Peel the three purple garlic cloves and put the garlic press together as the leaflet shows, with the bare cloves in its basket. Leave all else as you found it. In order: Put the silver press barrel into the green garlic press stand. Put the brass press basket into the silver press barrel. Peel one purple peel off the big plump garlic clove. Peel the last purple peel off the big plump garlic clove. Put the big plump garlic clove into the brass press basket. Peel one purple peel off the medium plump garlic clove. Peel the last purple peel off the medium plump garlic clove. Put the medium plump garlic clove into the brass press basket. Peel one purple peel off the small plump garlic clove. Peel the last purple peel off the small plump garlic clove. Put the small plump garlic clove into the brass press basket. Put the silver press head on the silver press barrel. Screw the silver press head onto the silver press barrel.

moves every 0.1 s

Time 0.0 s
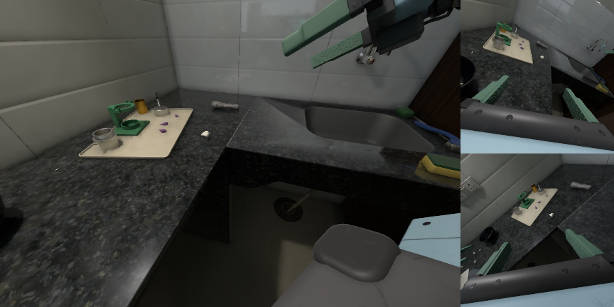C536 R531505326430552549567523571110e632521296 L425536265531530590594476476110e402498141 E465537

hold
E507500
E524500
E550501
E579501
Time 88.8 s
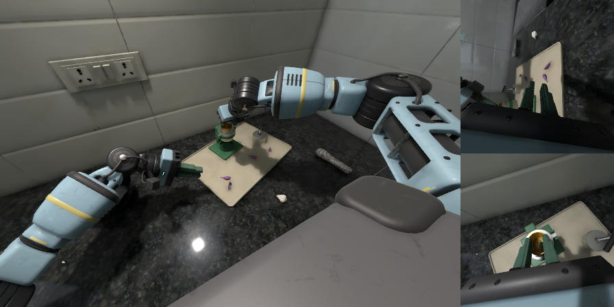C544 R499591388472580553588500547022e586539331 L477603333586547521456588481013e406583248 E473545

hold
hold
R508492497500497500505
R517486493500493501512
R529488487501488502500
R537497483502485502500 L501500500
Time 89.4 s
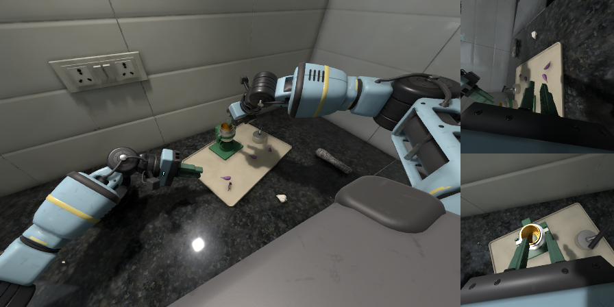C544 R508587384464579550582501558034e596538327 L477604333586547521457588481013e406583248 E473545

R533500486501486501500
R523501490500490501500
R515501493500493501500
R514504493501493500500
R519511491501489501500
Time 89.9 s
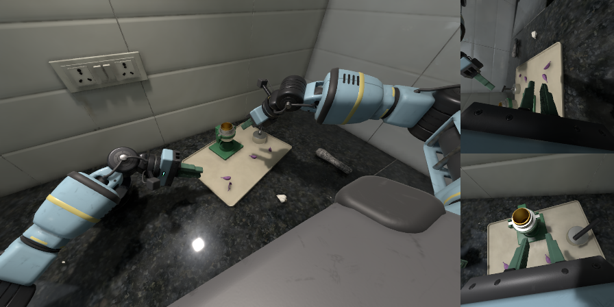C544 R520588379454577544570501572034e612540319 L477604333586547521457588481013e406583248 E473545

R523522489501485502500
R522533489502482502500
R518541490502481502500
R516545491502482502500e507509493
R515545492502483502500
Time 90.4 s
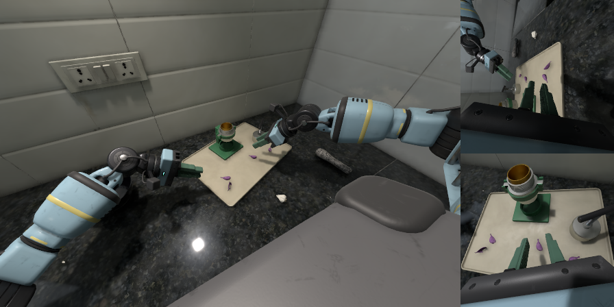C544 R530609373439574528543501590034e621546312 L477604333586547521456588481013e406583248 E473545

R513538494502485502500
R509528495501489501500
R504514497501493500500
R501504499
hold
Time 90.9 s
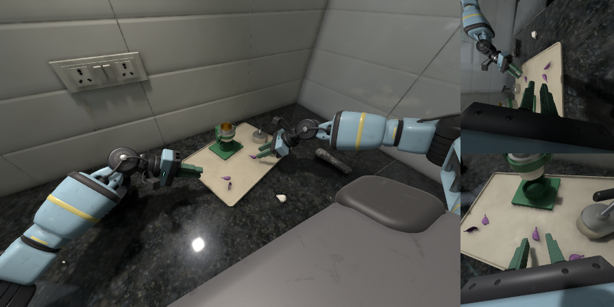C544 R534618372434573520529500596034e621550311 L477604333586547521457588481013e406583248 E473545

hold
R493505501500500500497
R487509501500501500496
R487511501499501500497
R490511501
R493509501
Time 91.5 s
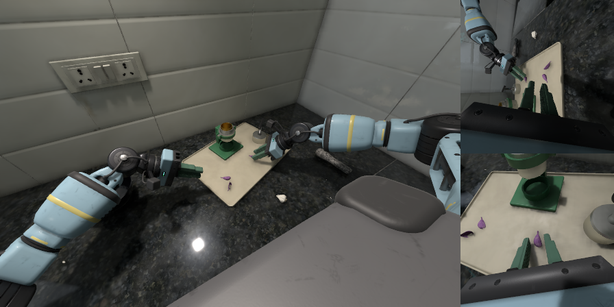C544 R529623372435573520530501595028e617552314 L477604333586547521457588481013e406583248 E473545

R496507501
R499504501
hold
hold
R500502500500500500497
hold
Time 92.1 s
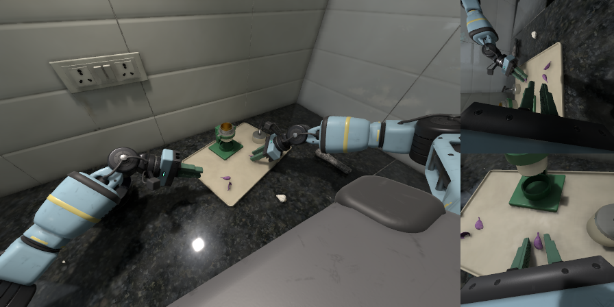C544 R527624372434573520530500595027e616552315 L477604333586547521457588481013e406583248 E473545

hold
R499502500500500499497
hold
R499502500499500500497
hold
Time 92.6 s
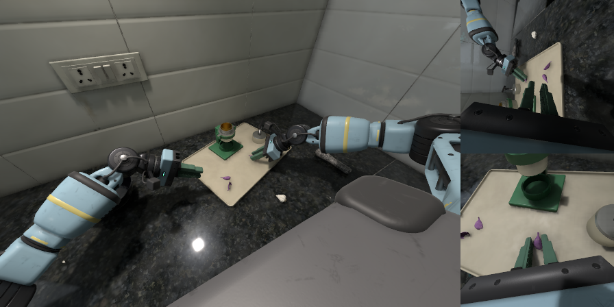C544 R527624372435573520530500595018e616552315 L477604333586547521457588481013e406583248 E473545

R500502500500500500497
hold
R499502500500500500497
hold
hold
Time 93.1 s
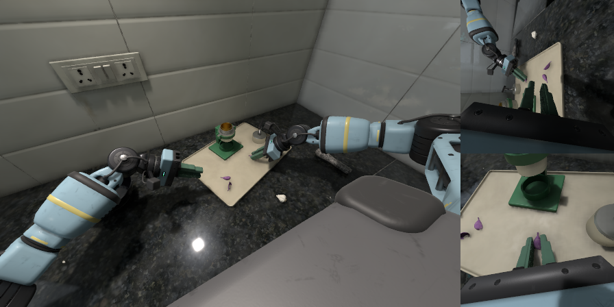C544 R527624373435573521530500595014e616552315 L477604333586547521457588481013e406583248 E473545

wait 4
R498495497501498501500
R496488494502495504500
R494486491503492507500
R492490486504489509500
R491493484506487511500
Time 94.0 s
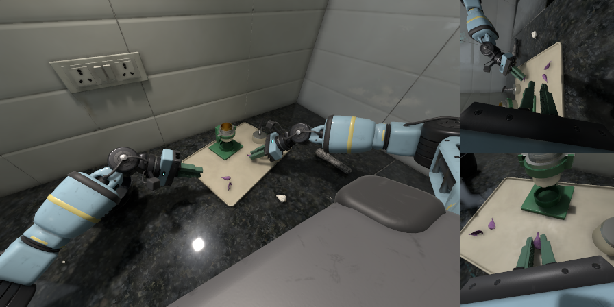C544 R525620368426566516519498598014e618554313 L477604333586547521457588481013e406583248 E473545

R491493484506486511500
R491493484506487511500
R490492484506487512500 L502500501
R491493483506487512500 L513500506500499500500
R492493483506486511500 L526500512500498500500
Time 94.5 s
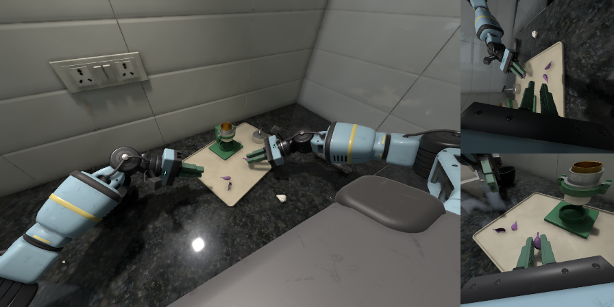C544 R520615359412547502496489599014e620560310 L479604334586547522457588481013e408583249 E473545

R492493484506486511500 L537501518500497499500
R492493484506487512500e495508502 L543501521500496499500
R492493483506487512500e495508502 L543503520
R493492484506488511500 L538504517500497500500
R494495486505489508500 L529506512
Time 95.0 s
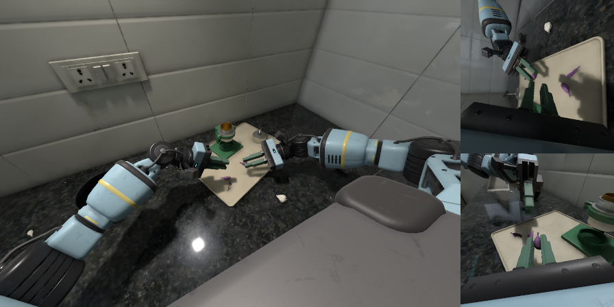C544 R516611350405528483476475594014e618565310 L500605344585546526459588478013e423582259 E473545

R495496490504492506500 L520506507
R497498495501496504500 L510505504
hold
hold
hold
L504503502499500501500
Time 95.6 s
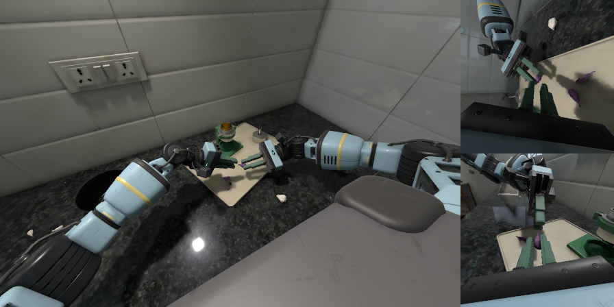C544 R515610348405522477471470591014e616567311 L505607346585546527459588478013e428582261 E473545

L507506504
L508505503
L506504502
L504502501
hold
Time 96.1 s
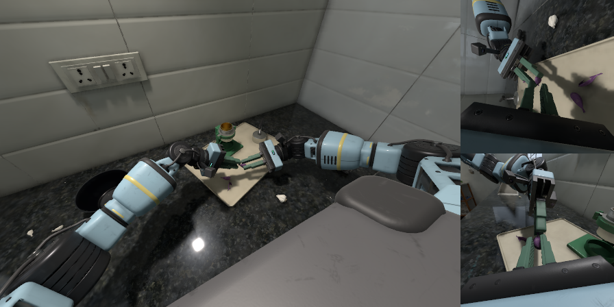C544 R515610348405522477471470591014e616567311 L509609348584547526458588478013e432582263 E473545

hold
L500500500500500500487
hold
hold
hold
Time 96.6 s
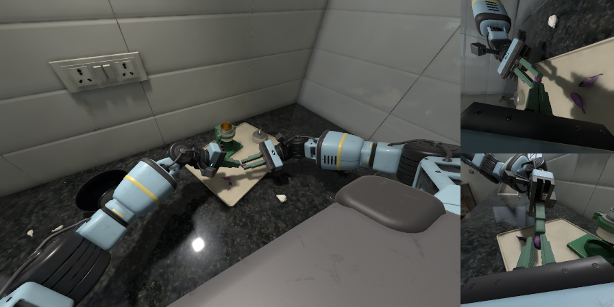C544 R515610348405522477471470591014e616567311 L509609348584547526458588477000e432582263 E473545

R500500499501500500497
hold
hold
hold
R500501500499499500511
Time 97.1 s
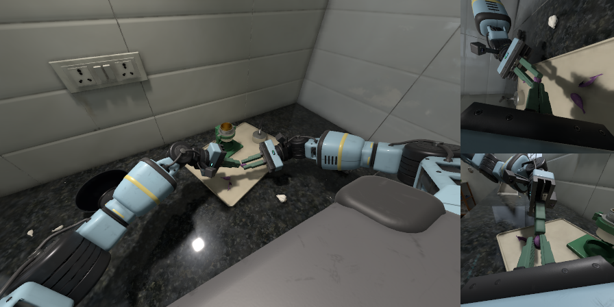C544 R515610348405523477471469591013e617567311 L509609348584547526458588477000e432582263 E473545

hold
R500501500500500499500
hold
hold
hold
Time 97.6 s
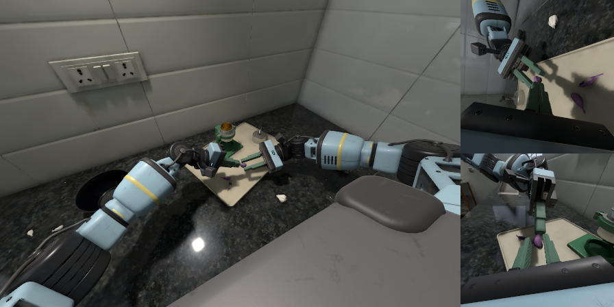C544 R515611348406523477470470591024e617567311 L509609348584547526458588477000e432582263 E473545

R500499500500500498500
R500499501500499493500
R499500501500499487500
R499500501500499483500
R501499501500499481500
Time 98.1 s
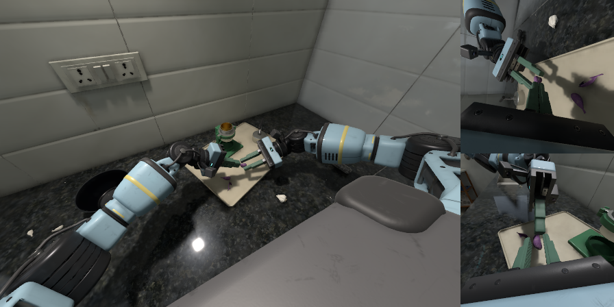C544 R514611348411539476465476590024e616562313 L509609348584547526458588478000e432582263 E473545

R501499501499498481500
R501499501499498481500
R501499501500498481500
R502499501500499481500
R502499500500499481500
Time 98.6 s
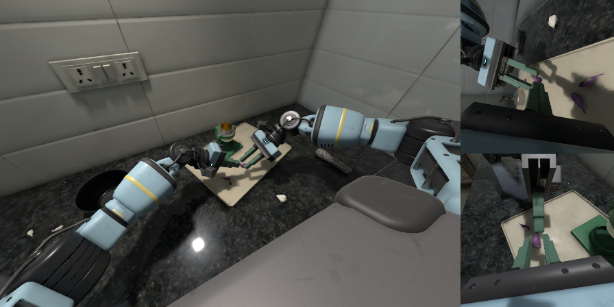C544 R515610348431567473456491589024e612555318 L509609348584547526458588477000e432582263 E473545

R502499500500499482500
R501499500500499486500
R501499501500499491500
hold
hold
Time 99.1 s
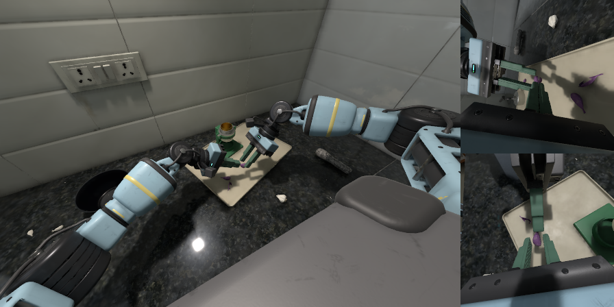C544 R516610349448580472453500589024e607552321 L509609348584547526458588477000e432582263 E473545

hold
hold
hold
hold
hold
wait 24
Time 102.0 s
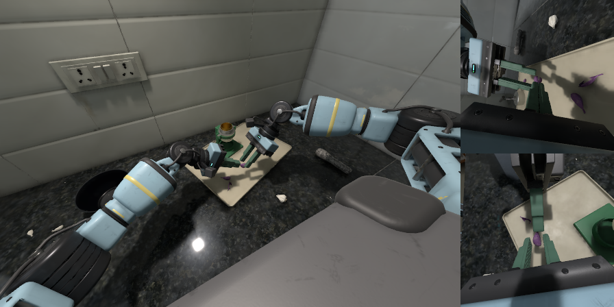C544 R516610349447580472453500588024e607552321 L509609348584547526458588477000e432582263 E473545

hold
hold
hold
hold
hold
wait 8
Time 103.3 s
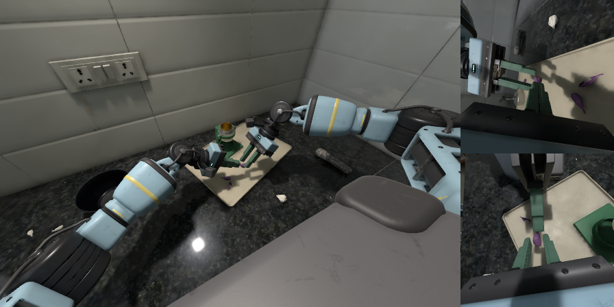C544 R516610349447580472453500588024e607552321 L509609348584547526458588477000e432582263 E473545

hold
hold
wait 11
R500501500
R498503499
R496506497500500500476
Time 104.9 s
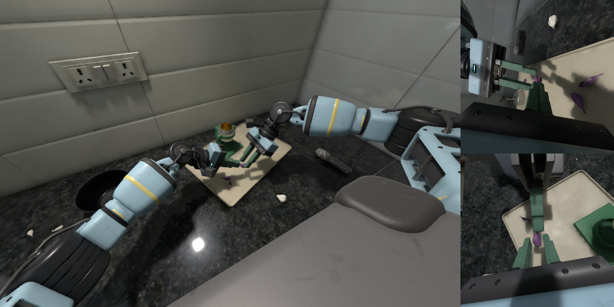C544 R516610349447580472453500589024e607552321 L509609348584547526458588478000e432582263 E473545

hold
hold
hold
hold
hold
hold
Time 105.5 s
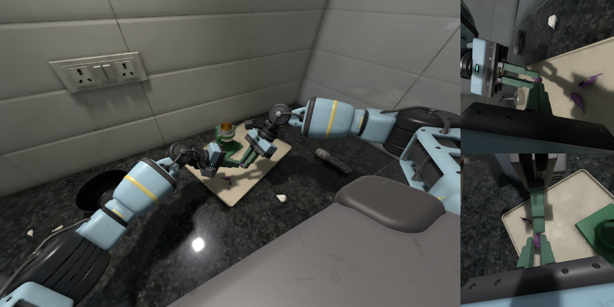C544 R515611348447580472453500589014e607553322 L509609348584547526458588477000e432582263 E473545

hold
R499500500502500496500
R500500500504500492500
R500499500505500490500e492490506
R500499500504500491500
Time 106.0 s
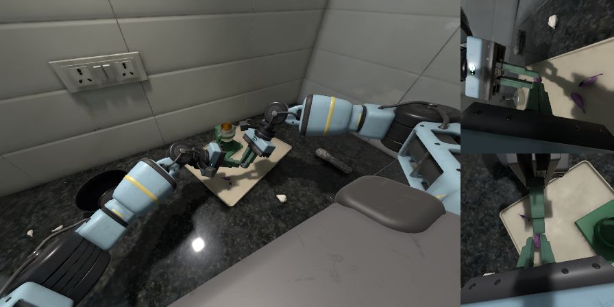C544 R515611348457587477454501589014e605550323 L509609348584547526458588478000e432582263 E473545

hold
R500500500501500499500
R500500500
hold
R500500500 L500501500
R500504499 L500505500
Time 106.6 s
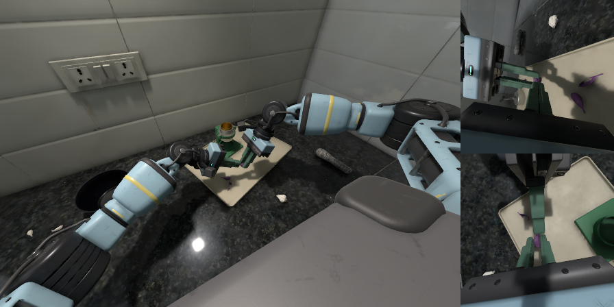C544 R515611348459589478454500589014e604549323 L509609348584547526458588478000e432582262 E473545

R500508499 L501509499
R500510498 L501511499
R500510498 L501511499
R500509498 L501511499
R501508499 L501509499
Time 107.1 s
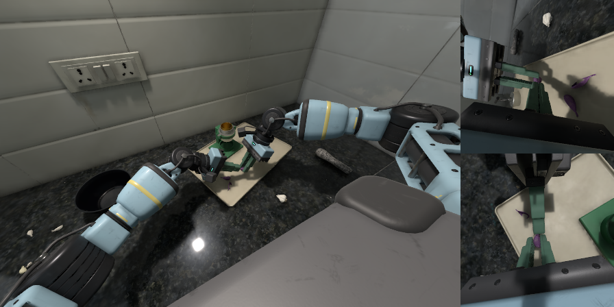C544 R516616347459589478454500589014e604551323 L509615347585547526458588478000e433584262 E473545

R500505499 L501506500
L500503500500500501514
L500501500
hold
hold
hold
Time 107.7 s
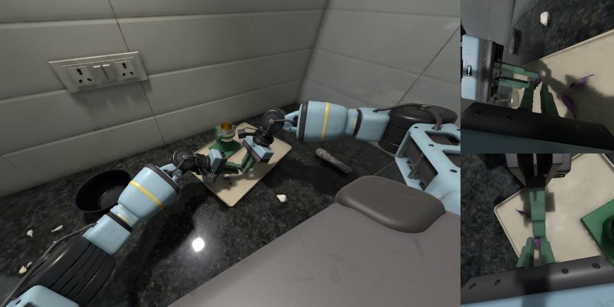C544 R515617347459589478454500589014e604551323 L509616347584547526458588478014e434585261 E473545

hold
L500500500500500500497
L500500500500500500496
hold
L500500500500500500497
hold
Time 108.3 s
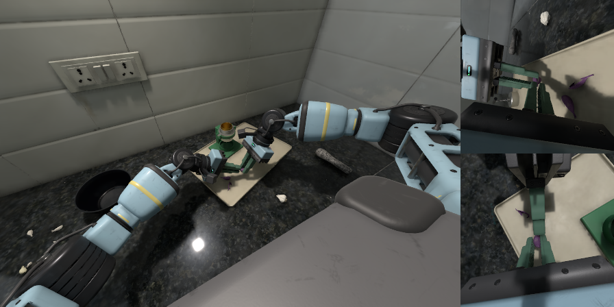C544 R515617347459589478454500589014e604551323 L509616347584547526458588478004e434585261 E473545

L500500500500500500497
hold
hold
hold
hold
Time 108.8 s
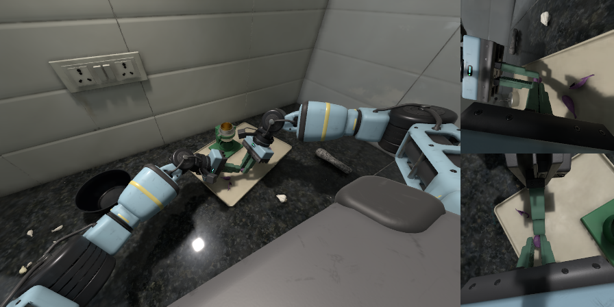C544 R515617347459589478454500589014e604551323 L509616347584547526458588478000e434585261 E473545

L500500500500500500500
hold
hold
R502501501500500500505
R503501502
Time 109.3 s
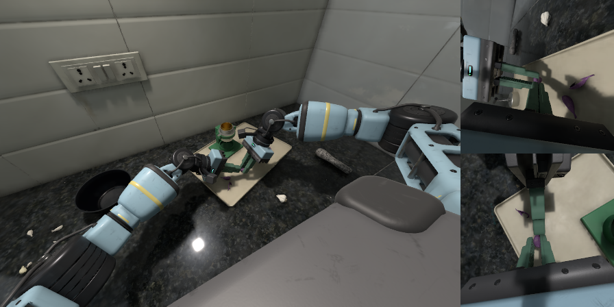C544 R516617347459589478454500589014e604552323 L509616347584547526458588478000e434585261 E473545

R505500503
R507498504
R508497505
R509496505
R508497505
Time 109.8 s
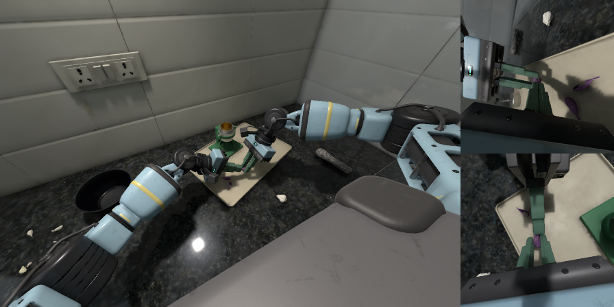C544 R517616348458588477453501588014e605551323 L511615347585546527459588478000e435585262 E473545

hold
hold
hold
R502501502
R499502501
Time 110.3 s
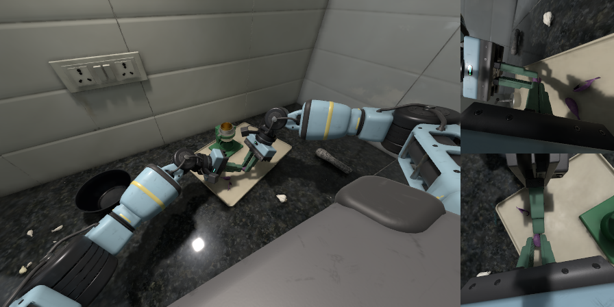C544 R517616348458588478453500588014e605551323 L511615347585546527459589478000e435585261 E473545

R497503499
R496502498 L496502499
R497501498
L499500500500500501513
hold
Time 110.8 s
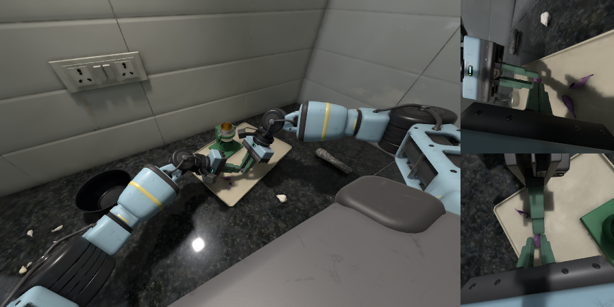C544 R516617347459589478454500589014e604552323 L509616347584547526458588478004e434585261 E473545

hold
hold
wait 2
L500500500
L497498499
R500501500 L494497498
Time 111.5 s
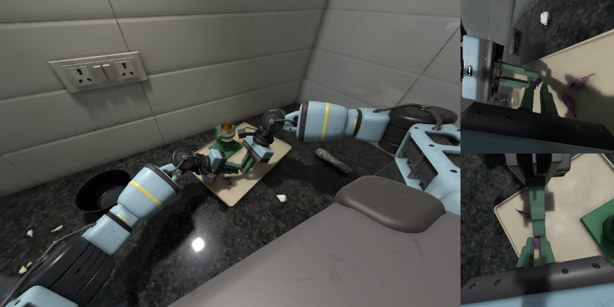C544 R516617347459589478454500589014e604552323 L509615347584547526458588478013e433585261 E473545

R500505500
R500508500 L499499500
R500506500
hold
hold
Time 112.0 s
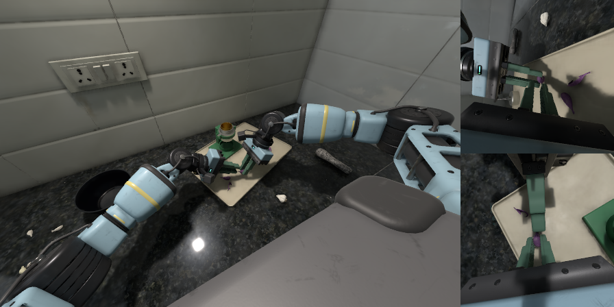C544 R515619347459589478454500589014e603553323 L508615346584547526458588478013e432585261 E473545

R500496500500500500490
R500493500
R500494500 L502501500
L505503501
hold
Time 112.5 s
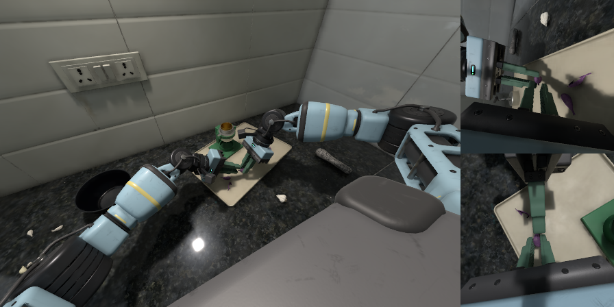C544 R515617347459589478454500589014e604552323 L508615347584547526458588478013e433585261 E473545

hold
hold
R500500500 L500500500500500500487
L500500500
hold
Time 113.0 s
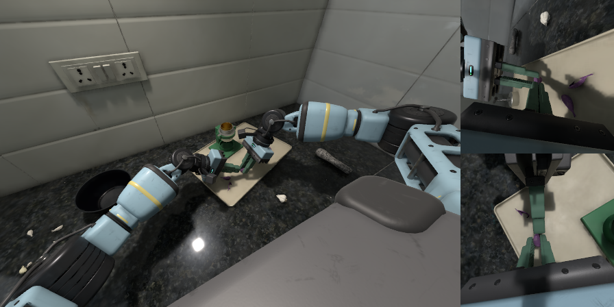C544 R516617347459589478454500589014e604552323 L509615347584547526458588478000e433585261 E473545

hold
hold
hold
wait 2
R500500500500500500510
R500500500500500500507
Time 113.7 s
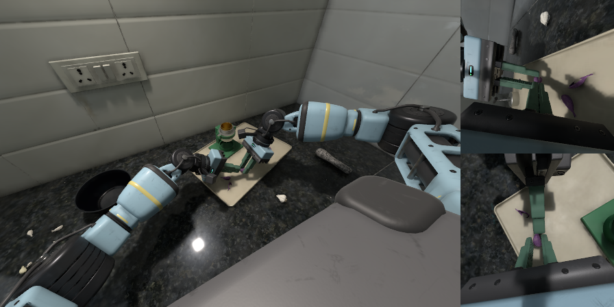C544 R516617347459589478454501589023e604552323 L509615347584547526458588478000e433585261 E473545

hold
hold
R500500500499500502500
R499500500497500507500
R499500500496500509500
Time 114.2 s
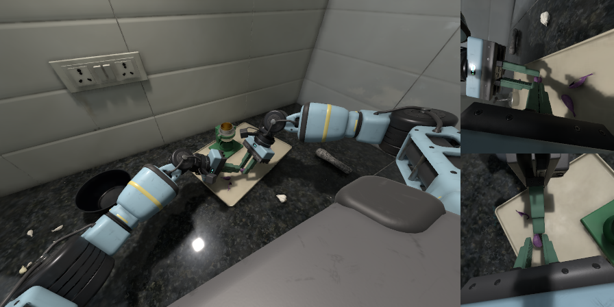C544 R515617347454585476454500589021e605553323 L509615347584547526458588478000e433585261 E473545

R499500500496500509500
R499500500497500507500
hold
R500499500499500501500
R500500500
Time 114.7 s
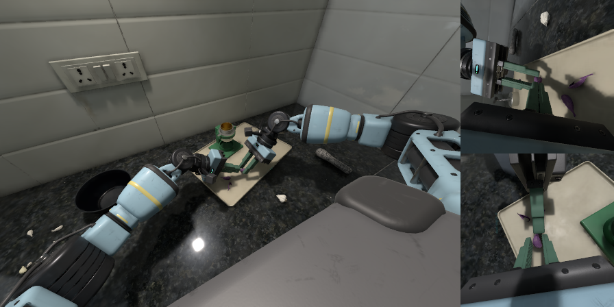C544 R515617347447580472454500589021e607555321 L509615347584547526458588478000e433585261 E473545

hold
hold
R500500500501500498500
R500500500502500496500e498493502
R500500500503500495500
R501499500503500495500
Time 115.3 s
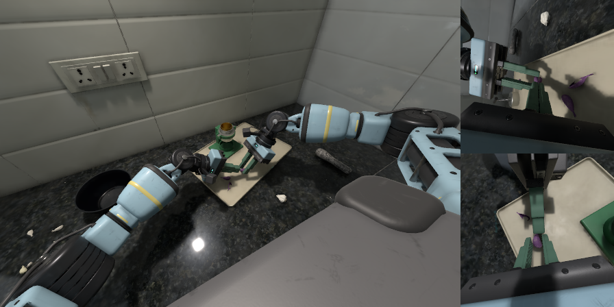C544 R515617347451583474454500589021e605553322 L509616347584547526458588478000e433585261 E473545

hold
hold
R500501500500500499497
hold
R500500500500500500497
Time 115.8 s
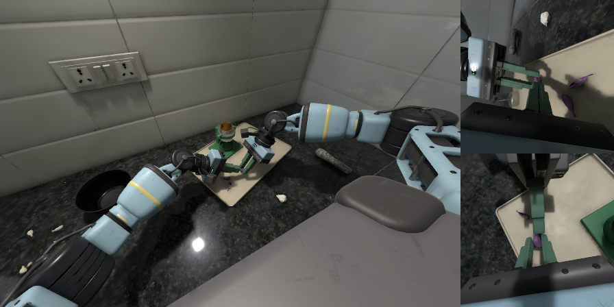C544 R515618347454585476454500589018e605552323 L509616347584547526458588478000e434585261 E473545

hold
R500500500500500500497
hold
hold
R500500500500500500497
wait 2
L500500500500500500514
hold
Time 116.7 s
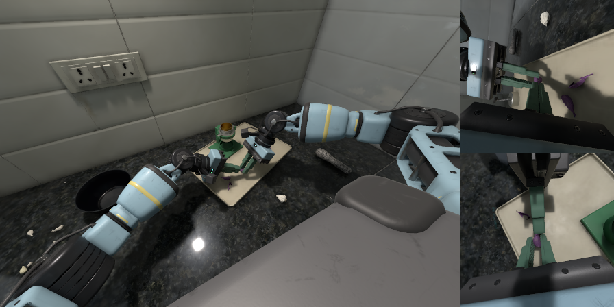C544 R515618347454585476454500589014e605552323 L509616347584547526458588478001e434585261 E473545

hold
hold
hold
hold
L502501501
L503502501500500500486
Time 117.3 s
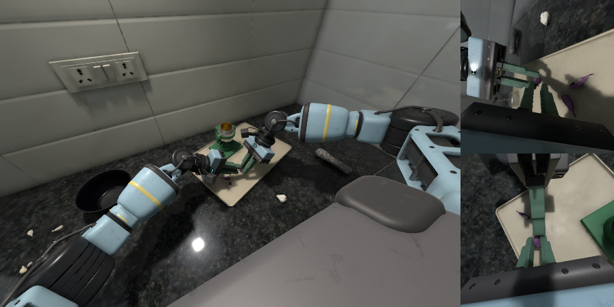C544 R515618347454585476454500589014e605552323 L509616347584547526458588478014e434585261 E473545

hold
hold
hold
hold
hold
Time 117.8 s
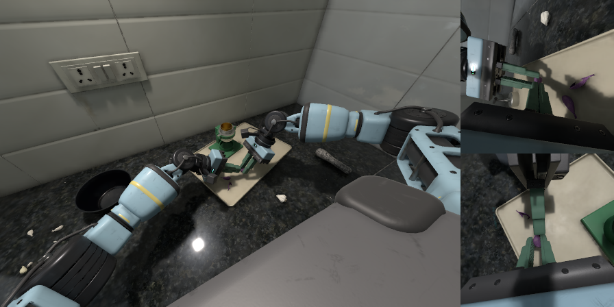C544 R515618347454585476454500589014e605553323 L509616347584547526458588478000e434585261 E473545

hold
hold
L501501500500500500513
hold
L501500500
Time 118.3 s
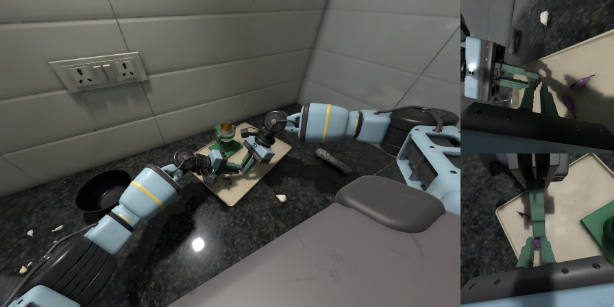C544 R515617347454585476454500589014e605552323 L510616347584547526458588478013e434585261 E473545

hold
L498499500
L496498499
L496497499
hold
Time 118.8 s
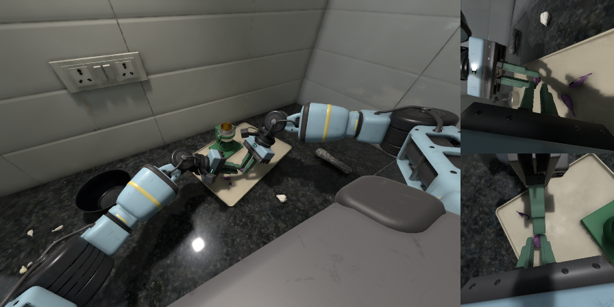C544 R515617347453585476454500589014e605552323 L508615347584547526458588478013e433585261 E473545

hold
L500500500
hold
L501501500
L502501500
L502501501500500500487
hold
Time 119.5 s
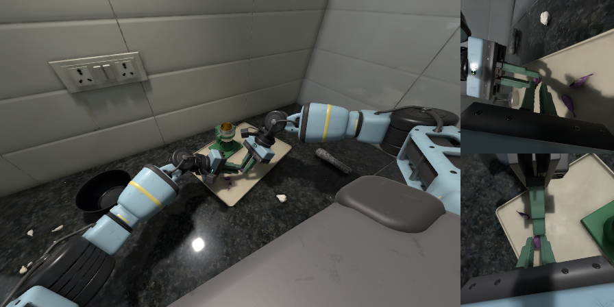C544 R515618347454585476454500589014e605552323 L509616347584547526458588478003e434585261 E473545

L500500500
hold
hold
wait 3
R500500500500500500505
hold
